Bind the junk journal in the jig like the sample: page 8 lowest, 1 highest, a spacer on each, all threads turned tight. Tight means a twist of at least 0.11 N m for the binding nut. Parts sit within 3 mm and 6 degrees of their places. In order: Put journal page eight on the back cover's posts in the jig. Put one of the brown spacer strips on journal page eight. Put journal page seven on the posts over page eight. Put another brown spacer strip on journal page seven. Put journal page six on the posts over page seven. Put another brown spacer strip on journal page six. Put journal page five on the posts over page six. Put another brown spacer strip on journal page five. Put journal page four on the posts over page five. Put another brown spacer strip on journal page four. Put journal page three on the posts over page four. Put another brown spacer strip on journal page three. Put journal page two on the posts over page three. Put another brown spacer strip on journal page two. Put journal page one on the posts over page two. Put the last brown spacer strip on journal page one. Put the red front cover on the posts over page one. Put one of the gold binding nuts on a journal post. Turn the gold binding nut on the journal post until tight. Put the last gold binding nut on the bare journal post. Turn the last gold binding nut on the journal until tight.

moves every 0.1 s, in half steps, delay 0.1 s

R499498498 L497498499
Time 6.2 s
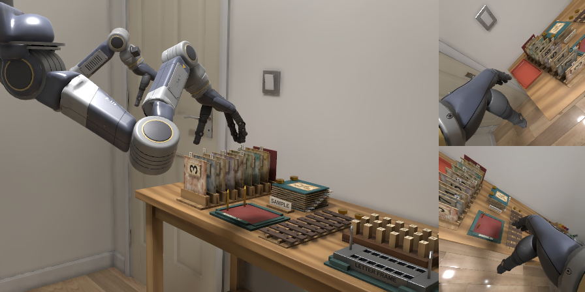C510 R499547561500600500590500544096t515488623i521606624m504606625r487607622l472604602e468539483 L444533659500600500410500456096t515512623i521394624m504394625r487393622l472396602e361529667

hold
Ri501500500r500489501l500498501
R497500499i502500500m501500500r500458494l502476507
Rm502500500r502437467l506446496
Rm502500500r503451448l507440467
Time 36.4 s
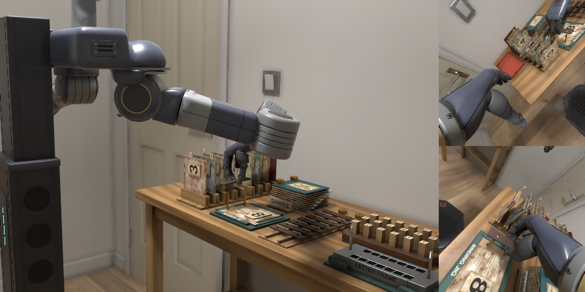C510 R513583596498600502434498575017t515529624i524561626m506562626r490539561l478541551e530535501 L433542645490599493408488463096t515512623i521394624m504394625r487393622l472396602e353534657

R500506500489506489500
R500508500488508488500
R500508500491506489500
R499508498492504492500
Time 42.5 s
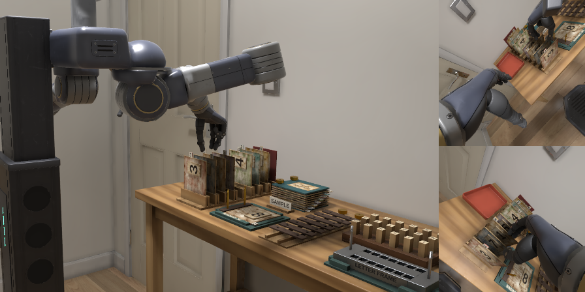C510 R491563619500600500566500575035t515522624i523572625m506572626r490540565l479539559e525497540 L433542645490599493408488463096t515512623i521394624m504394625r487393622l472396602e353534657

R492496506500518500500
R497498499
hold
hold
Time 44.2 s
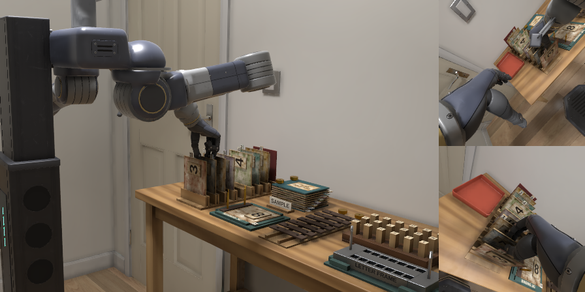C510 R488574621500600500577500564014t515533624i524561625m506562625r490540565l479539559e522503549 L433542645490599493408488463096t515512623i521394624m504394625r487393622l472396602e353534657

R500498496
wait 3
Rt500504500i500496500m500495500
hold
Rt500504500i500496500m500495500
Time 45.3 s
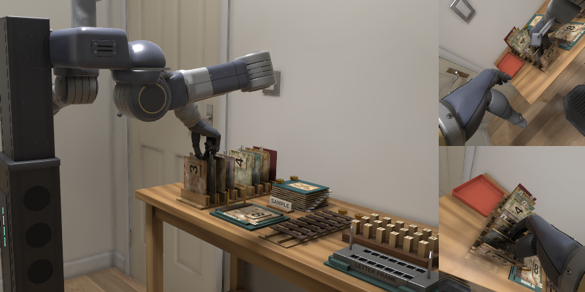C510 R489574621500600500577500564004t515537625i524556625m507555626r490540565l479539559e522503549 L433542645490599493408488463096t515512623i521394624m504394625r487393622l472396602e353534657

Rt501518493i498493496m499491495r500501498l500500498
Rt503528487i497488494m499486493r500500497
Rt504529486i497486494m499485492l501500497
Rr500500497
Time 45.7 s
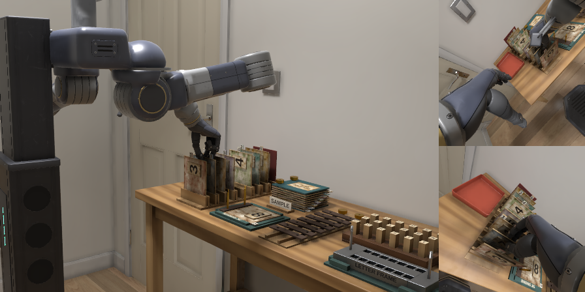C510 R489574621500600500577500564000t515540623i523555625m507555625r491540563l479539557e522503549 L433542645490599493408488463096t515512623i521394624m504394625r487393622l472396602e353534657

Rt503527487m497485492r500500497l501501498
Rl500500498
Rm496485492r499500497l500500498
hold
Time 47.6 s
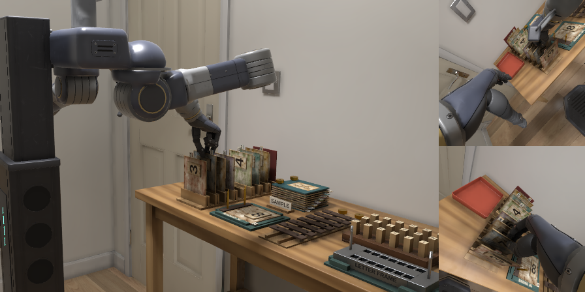C510 R489568621500600500577500564000t515543622i524555625m506555626r490535565l479541552e522501548 L433542645490599493408488463096t515512623i521394624m504394625r487393622l472396602e353534657

R507424486e502462473
R526438465e514466446
R549456440e533496419
R564476421501500502500e541524398
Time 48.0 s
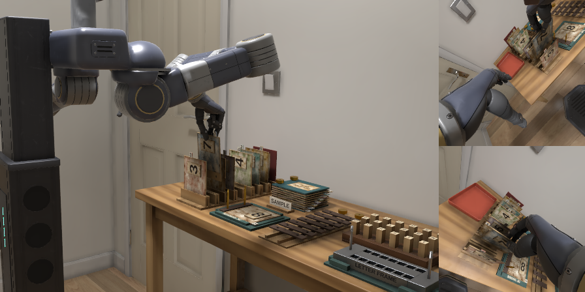C510 R493554616501600500577500564000t515543622i524555625m506555626r490535565l479541552e523493541 L433542645491599492408488463096t515512623i521394624m504394625r487393622l472396602e353534657

R573492411502502504500e534526381
R574498408501510513500e523522369
R574500408500518522500e510528363
R578500408502526532500e496540363
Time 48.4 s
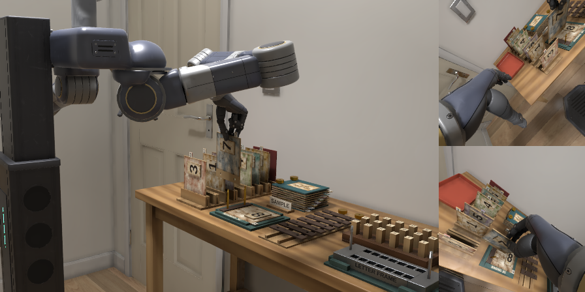C510 R511552594491600501581507558000t515543622i524555625m506555626r490535565l479541552e530500507 L433542645490599493408488463096t515512623i521394624m504394625r487393622l472396602e353534657

R581500409505532542500e484550370
R582502411504536546500e476552386
R576504418504538546500e473548410
R556502442504538546500e480536448
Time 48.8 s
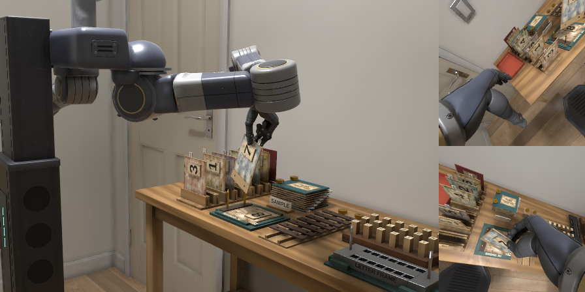C510 R525552577464593509587530539000t515543622i524555625m506555626r490535565l479541552e527508486 L433542645490599493408488463096t515512623i521394624m504394625r487393622l472396602e353534657

R535502466504536546500
R520504485502536547500
R511504495502536545500
R506504500503536544500
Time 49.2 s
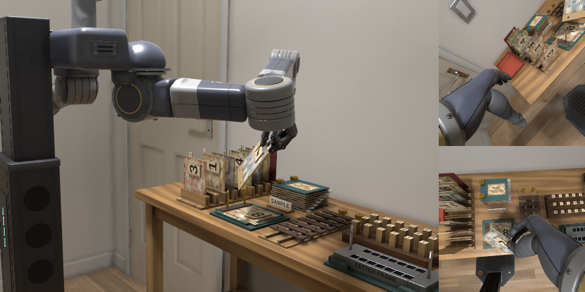C510 R532552572436571529576563514000t515543622i524555625m506555626r490535565l479541552e524517478 L433542645490599493408488463096t515512623i521394624m504394625r487393622l472396602e353534657

R506504498503536544500
R503510497504536546500e496528495
R503518497504536546500
R503532497504536546500
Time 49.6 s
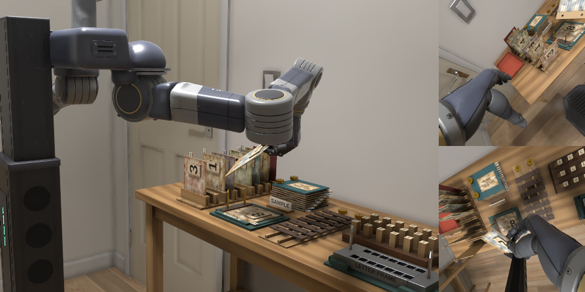C510 R533554572426545550551586498000t515543622i524555625m506555626r490535565l479541552e523524477 L433542645490599493408488463096t515512623i521394624m504394625r487393622l472396602e353534657

R501546497504536546500
R498552496503536544500
R496554495505534542500
R496552495502526532500e477544486
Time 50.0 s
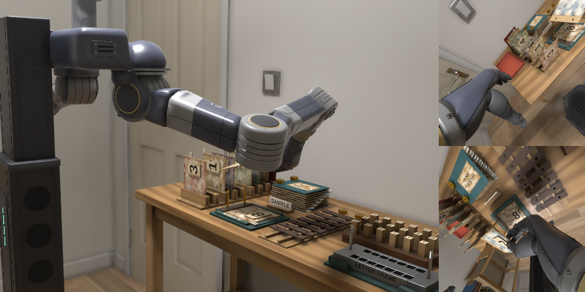C510 R533562572430521569522597492000t515543622i524555625m506555626r490535565l479541552e520534475 L433542645490599493408488463096t515512623i521394624m504394625r487393622l472396602e353534657

R497550497502516521500
R497546499500508511500
R497542499
R497528499
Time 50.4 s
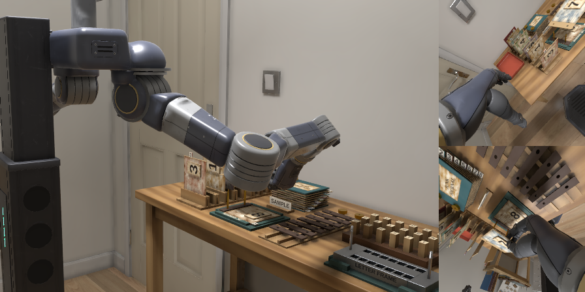C510 R533574572436511576506599491000t515543622i524555625m506555626r490535565l479541552e515545473 L433542645490599493408488463096t515512623i521394624m504394625r487393622l472396602e353534657

R499514498
R499506498
hold
hold
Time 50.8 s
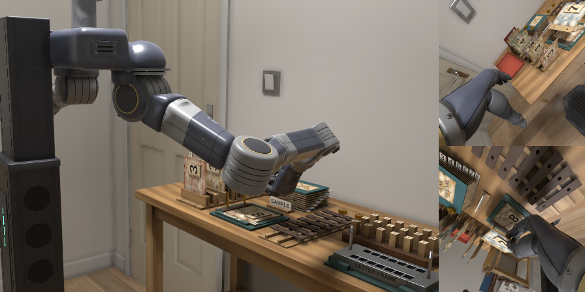C510 R533576572436511576507599491000t515543622i524555625m506555626r490535565l479541552e515546474 L433542645490599493408488463096t515512623i521394624m504394625r487393622l472396602e353534657

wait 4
R498498501
hold
hold
hold
R497502499502500499500
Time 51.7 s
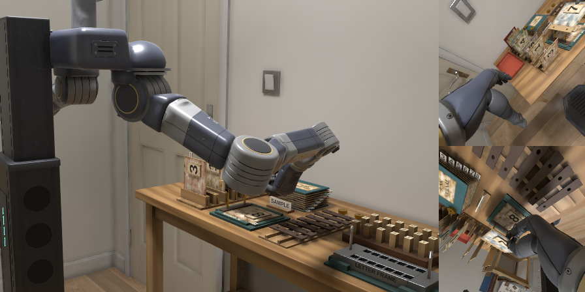C510 R533576573436511576507599491000t515543622i524555625m506555626r490535565l479541552e515546474 L433542645490599493408488463096t515512623i521394624m504394625r487393622l472396602e353534657

R499506498
R499508498501500497500
R499510498
R499514498501500497500
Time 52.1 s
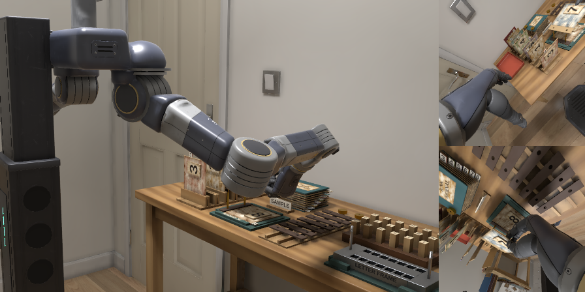C510 R533578573436511576508599492000t515543622i524555625m506555626r490535565l479541552e514547474 L433542645490599493408488463096t515512623i521394624m504394625r487393622l472396602e353534657

R499516498
R497516499
R498514501
R500512500
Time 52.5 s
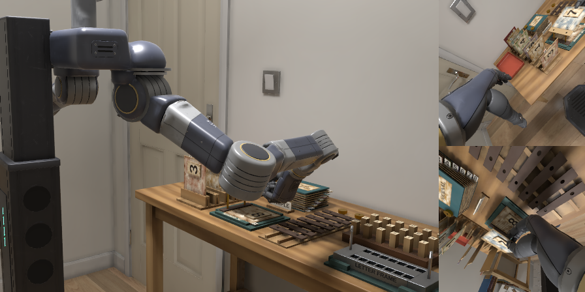C510 R533582573436512576509599492000t515543622i524555625m506555626r490535565l479541552e514548474 L433542645490599493408488463096t515512623i521394624m504394625r487393622l472396602e353534657

R499510498
R497508499
R497508499e499498498
R499508498
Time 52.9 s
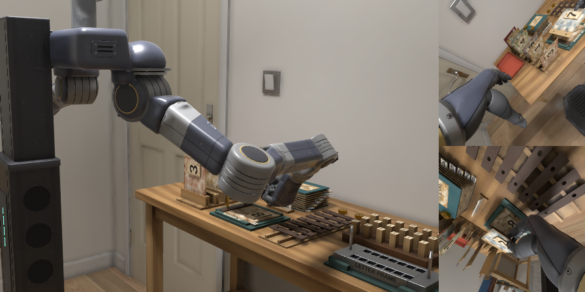C510 R533584573436512576509599493000t515543622i524555625m506555626r490535565l479541552e513550474 L433542645490599493408488463096t515512623i521394624m504394625r487393622l472396602e353534657

R499508498
R497508499
R497510499
R499510498499500498500
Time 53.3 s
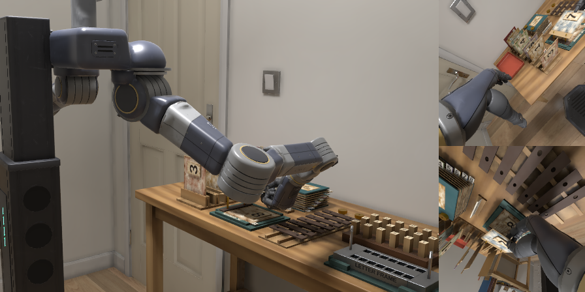C510 R533586573436512576509599492000t515543622i524555625m506555626r490535565l479541552e513550474 L433542645490599493408488463096t515512623i521394624m504394625r487393622l472396602e353534657

R498510501
R498516501497500497500
R498524501494500496500
R496524502493500494500
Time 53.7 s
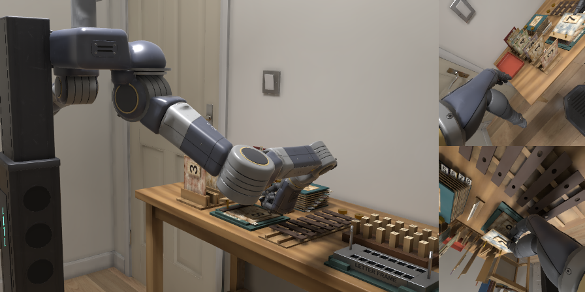C510 R533590573437514576511599490000t515543622i524555625m506555626r490535565l479541552e513551475 L433542645490599493408488463096t515512623i521394624m504394625r487393622l472396602e353534657

R496522502496500495500
R497516499497500497500
R497508499
hold
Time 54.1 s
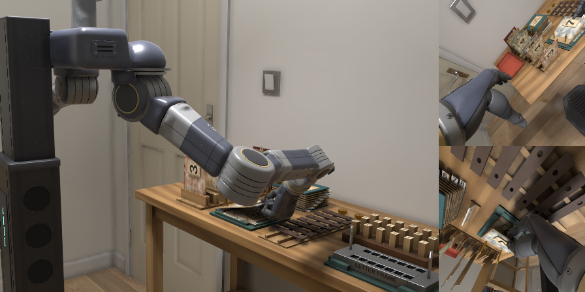C510 R533594573437519575513598487000t515543622i524555625m506555626r490535565l479541552e513551476 L433542645490599493408488463096t515512623i521394624m504394625r487393622l472396602e353534657

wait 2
Rt502513495i498493497m500492496r500499501
R497498499499500498500t499500500i500499500m500499500r500500501
R497498499497500497500t500499500i500501500m500501500r500500499
R497498499493500494500t500498500i500503500m499503500r500501499
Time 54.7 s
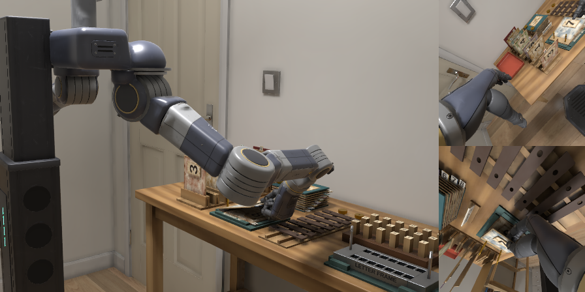C510 R533594573437520575514598486000t515541623i524556626m506556626r490534566l479541552e513551476 L433542645490599493408488463096t515512623i521394624m504394625r487393622l472396602e353534657

R498496501489500489500t500497499i500504499m500504499e513476499
R500496500486500487500t500491500i500508499m500509499r500502500l500500502
R502496495483500485500t500486501i500510500m500511499r500503501l500498503
R504498490484500487500i500508501m500508500r500504501l500499505
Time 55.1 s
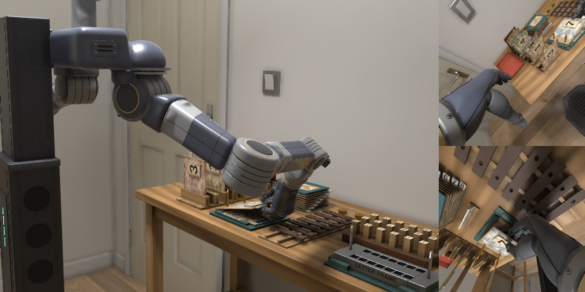C510 R533594573439532573522595477013t515535623i524563625m506563625r490536565l479540553e515547475 L433542645490599493408488463096t515512623i521394624m504394625r487393622l472396602e353534657

R511500485490500491500t500493501
R515500479496498495500t500497501l500500503
R517498478500492496500r500501500
R516492480506480493500l500500502
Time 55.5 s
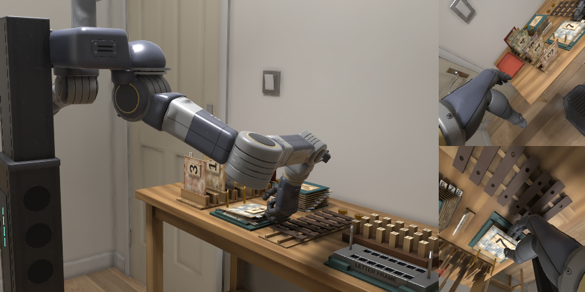C510 R536595569440540570528592472029t515525624i524569626m506569625r490539566l479539558e517543475 L433542645490599493408488463096t515512623i521394624m504394625r487393622l472396602e353534657

R512476482512464488500e507488501
R509464481519452483500e507486501
R509468481523448477500e504490500
R509480479523448473500
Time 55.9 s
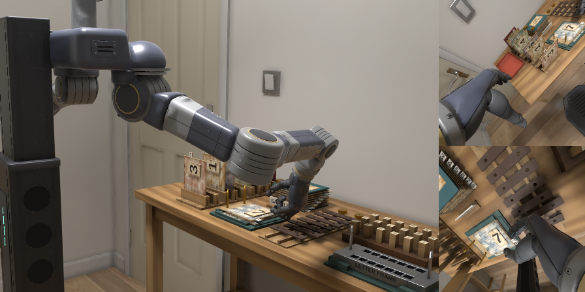C510 R539590565426540554543590492029t515525624i524569626m506569625r490540566l479539560e518541475 L433542645490599493408488463096t515512623i521394624m504394625r487393622l472396602e353534657

R506490478522452469500
R506496478521458467500
R506496478519462464500
R504494479517464463500
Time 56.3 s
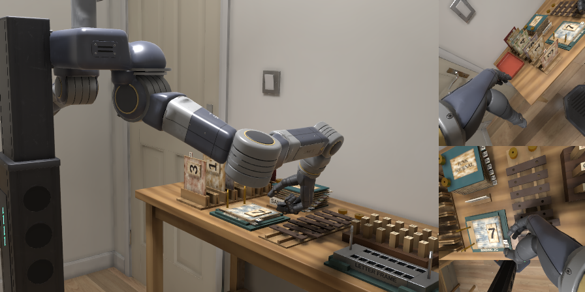C510 R540588559422552535561576524029t515525624i524569626m506569625r490540566l479539560e516542473 L433542645490599493408488463096t515512623i521394624m504394625r487393622l472396602e353534657

R504494479515468459500e478502473
R503494477513472458500e473500466
R501494476509476455500e467502464
R501496476506478452500e463504464
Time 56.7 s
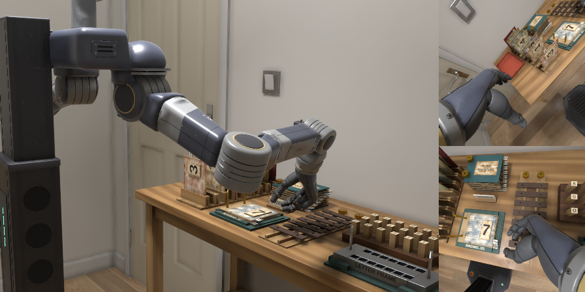C510 R542588553438575523574547549029t515525624i524569626m506569625r490540566l479539560e509543465 L433542645490599493408488463096t515512623i521394624m504394625r487393622l472396602e353534657

R501496476501482452500e461504464
R500496478498484449500e462500466
R500498478493484447500
R499504477488486446500
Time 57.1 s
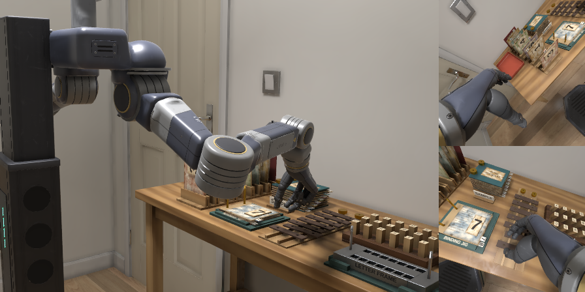C510 R544588549464592516579521558029t515525624i524569626m506569625r490540566l479539560e502543459 L433542644490599493408488463096t515512623i521394624m504394625r487393622l472396602e353534657

R498522479485490450500
R497536484484492457500
R498534490488494471500
R498526494493498483500
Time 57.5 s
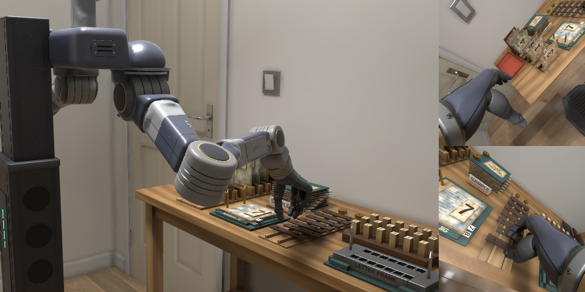C510 R545594545497600504577500563029t515525624i524569626m506569625r490540566l479539560e494545454 L433542644490599493408488463096t515512623i521394624m504394625r487393622l472396602e353534657

R498514496
hold
hold
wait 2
R500504500
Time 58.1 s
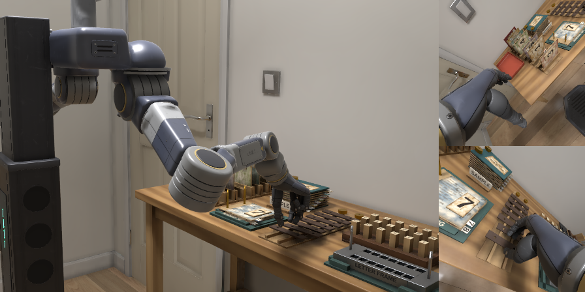C510 R545596544502600502577497564029t515525624i524569626m506569625r490540566l479539560e492548454 L433542645490599493408488463096t515512623i521394624m504394625r487393622l472396602e353534657

R501512502
R501518502
R498520501
R497520499
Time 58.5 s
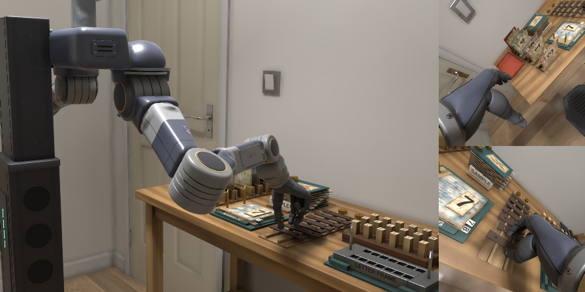C510 R545599544502600502577497564029t515525624i524569626m506569625r490540566l479539560e492549455 L433542645490599493408488463096t515512623i521394624m504394625r487393622l472396602e353534657

R499516498e501502502
R497512497
R493508494
R493504494
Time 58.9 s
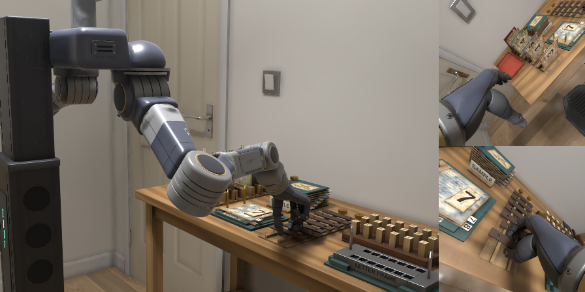C510 R545603544502600502577497564029t515525624i524569626m506569625r490540566l479539560e491551454 L433542645490599493408488463096t515512623i521394624m504394625r487393622l472396602e353534657

R497502497
R497502499
hold
hold
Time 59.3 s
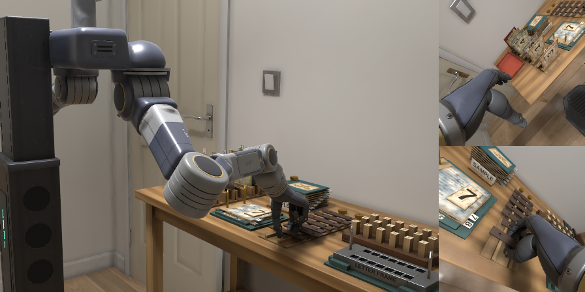C510 R544604544502600502577497564029t515525624i524569626m506569625r490540566l479539560e490551454 L433542645490599493408488463096t515512623i521394624m504394625r487393622l472396602e353534657

Rt500504500i500495500m500496500
Rt500505500i500494500m500495500
Rt500505500i500494500m500495500
Rt500504500i500494500m500495500
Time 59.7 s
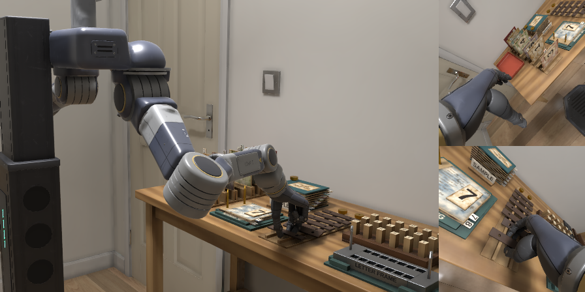C510 R544604544502600502577497564021t515529624i524564626m506565625r490540566l479539560e490551454 L433542645490599493408488463096t515512623i521394624m504394625r487393622l472396602e353534657

Rt500500499i500498500m500499500
Rt501505499i499497499m500498499r500501499l500500499
Rt501511497i499495498m500496498r500500497l500500497
Rt501514496i499494497m500495497l501500497
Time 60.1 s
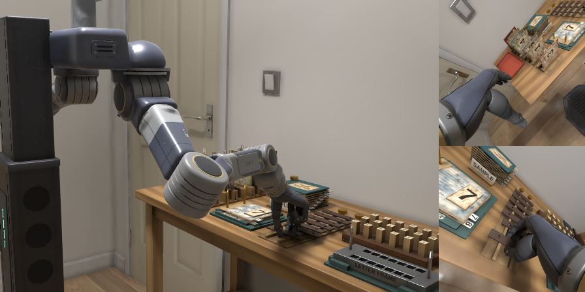C510 R544604544502600502577497564020t515528624i524562626m506563626r490540566l479539559e490551454 L433542645490599493408488463096t515512623i521394624m504394625r487393622l472396602e353534657

R499496498i499494498r500500497
R499486498t501513497i499493498m500494498r500500497l501501498
R497470499l500500498
R495438504500494500500r500500497l500500498
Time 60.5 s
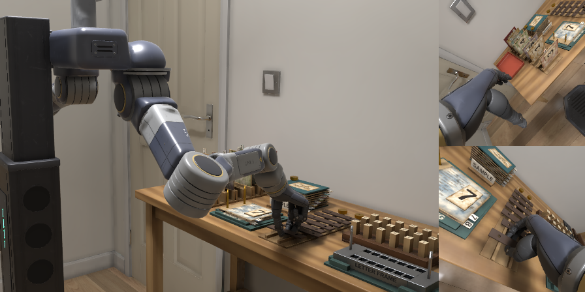C510 R544603544502600502577497564018t515530624i524562625m506563625r491540562l479540556e490550454 L433542645490599493408488463096t515512623i521394624m504394625r487393622l472396602e353534657

R490410513500488500500l500500498
R480408530500474500500r499500497l500501498
R470426547500458500500e548444510
R466458558500450500500r500501498l500501498e549456518
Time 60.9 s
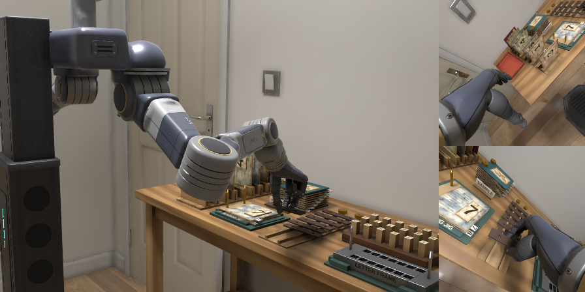C510 R542586547502600502570497571018t515530624i524562625m506563625r490540559l479540553e496541453 L433542644490599493408488463096t515512623i521394624m504394625r487393622l472396602e353534657

R463484561500446500500e544482527
R463496561502446499500e543492534
R463498561502446499500t502513496r499502499l500501499e544500542
R462500559500446500500e546502548
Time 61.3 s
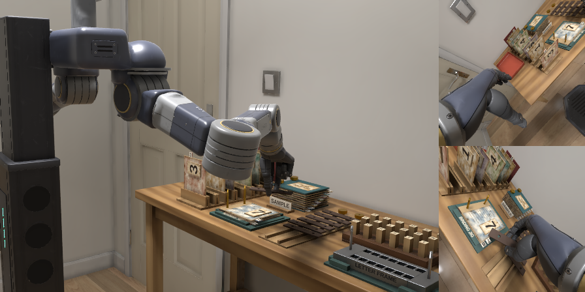C510 R534580561501600503536497593018t515530624i524562625m506563625r491541557l478541551e507535459 L433542645490599493408488463096t515512623i521394624m504394625r487393622l472396602e353534657

R460500560501446502500
R461498562500446500500
R461498562502444499500
R463500561500444500500
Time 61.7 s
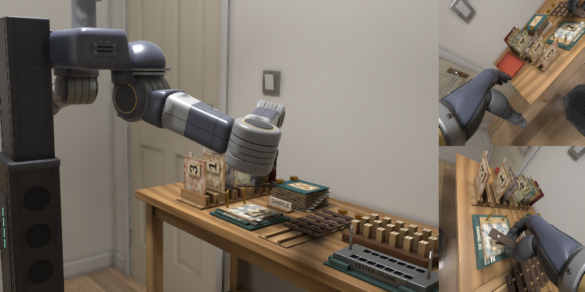C510 R525580576500600502490498599017t515530624i524562626m506563625r490542556l478542551e519536475 L433542645490599493408488463096t515512623i521394624m504394625r487393622l472396602e353534657

R463500561500446500500e541502581
R460500560502446499500e536498585
R464500559502448499500
R470502547500458500500
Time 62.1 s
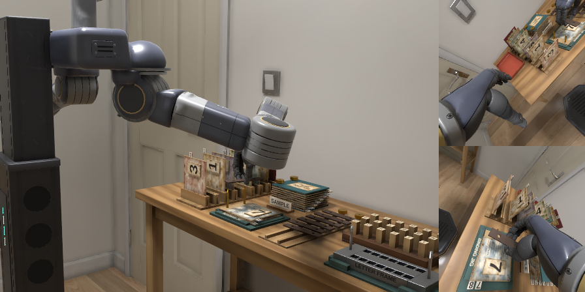C510 R518580588499600502454497589017t515530624i524562626m506563625r490542556l478542551e526536489 L433542645490599493408488463096t515512623i521394624m504394625r487393622l472396602e353534657

R477504534500470500500
R487506516502482499500
R495508504
R499508498
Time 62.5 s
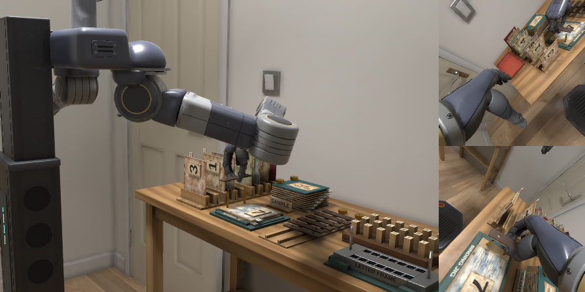C510 R513581597498600502434497575017t515530624i524562626m506563625r490542556l478542551e529538502 L433542645490599493408488463096t515512623i521394624m504394625r487393622l472396602e353534657

R501508497
hold
R499502498
hold
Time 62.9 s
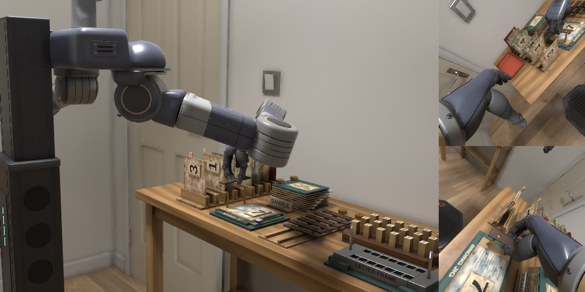C510 R513583597498600503434497575017t515530624i524562626m506563625r490542556l478542551e529539502 L433542645490599493408488463096t515512623i521394624m504394625r487393622l472396602e353534657

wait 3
Rr500499502
hold
Rr500499502
Rr500499502
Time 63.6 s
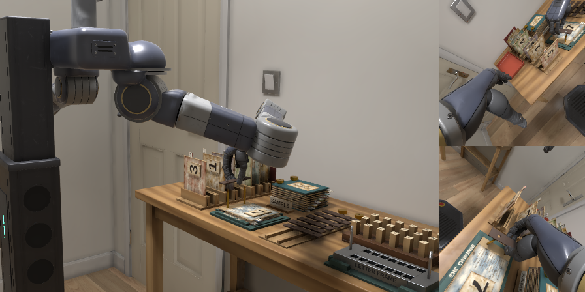C510 R513583597498600503434497575017t515530624i524562626m506563625r490541558l478542551e528539502 L433542645490599493408488463096t515512623i521394624m504394625r487393622l472396602e353534657

hold
Rr500499502
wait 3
R499500498494502496500
R499502498490506491500
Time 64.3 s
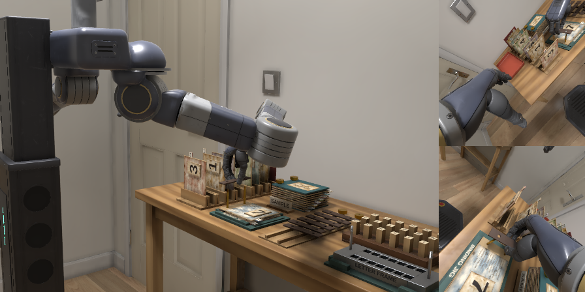C510 R513583597499600502434498575017t515530624i524562626m506563625r490540560l478542551e529539502 L433542645490599493408488463096t515512623i521394624m504394625r487393622l472396602e353534657

R499506498487506486500e511468515
R498508496485506485500
R498508496486506487500
R499508498492506491500
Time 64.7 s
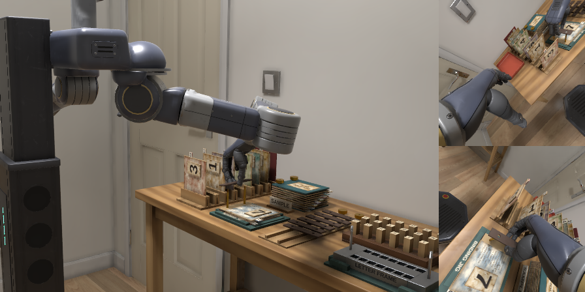C510 R513585596508599491438512577017t515530624i524562626m506563625r490540560l478542551e531533505 L433542645490599493408488463096t515512623i521394624m504394625r487393622l472396602e353534657

R499510498496504495500
R498510496
R498510496499500498500
R499508498
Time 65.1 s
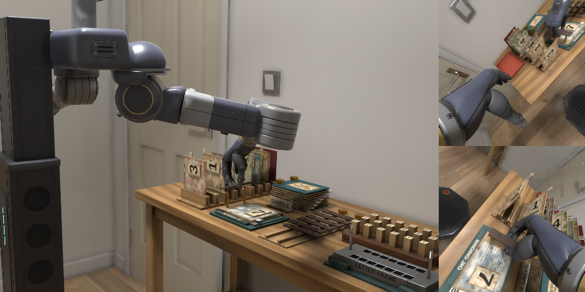C510 R514587596512599488440517578017t515530624i524562626m506563625r490540560l478542551e531531507 L433542645490599493408488463096t515512623i521394624m504394625r487393622l472396602e353534657

R497508499
R497508499
R499508498
R499508498
